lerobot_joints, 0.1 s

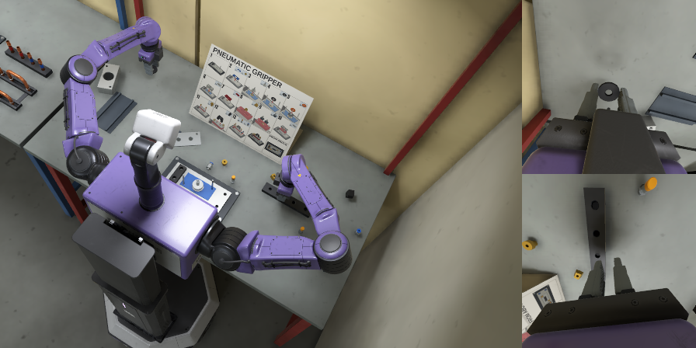R joints 152 60 23 128 83 81 103, 400 -279 84, 0 0 -100, -98 -20 0, 20. L joints 113 45 45 62 -36 -89 -51, 607 423 68, 0 0 -100, -99 -11 0, 38. Torso joints 690. Base. Camera -322 -373 1547, 45 12 -88, 49 -86 13
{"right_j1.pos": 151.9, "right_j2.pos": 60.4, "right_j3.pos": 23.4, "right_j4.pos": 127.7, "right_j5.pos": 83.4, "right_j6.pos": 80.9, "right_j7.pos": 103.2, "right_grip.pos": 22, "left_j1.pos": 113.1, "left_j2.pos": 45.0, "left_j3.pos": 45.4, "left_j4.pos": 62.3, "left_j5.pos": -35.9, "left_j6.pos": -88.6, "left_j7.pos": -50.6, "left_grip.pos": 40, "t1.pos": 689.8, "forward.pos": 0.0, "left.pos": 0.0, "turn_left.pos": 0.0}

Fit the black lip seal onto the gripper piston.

{"right_j1.pos": 151.9, "right_j2.pos": 60.4, "right_j3.pos": 23.4, "right_j4.pos": 127.8, "right_j5.pos": 83.3, "right_j6.pos": 80.9, "right_j7.pos": 103.3, "right_grip.pos": 22, "left_j1.pos": 114.8, "left_j2.pos": 45.8, "left_j3.pos": 44.7, "left_j4.pos": 65.8, "left_j5.pos": -36.8, "left_j6.pos": -88.0, "left_j7.pos": -48.6, "left_grip.pos": 32, "t1.pos": 689.8, "forward.pos": 0.0, "left.pos": 0.0, "turn_left.pos": 0.0}
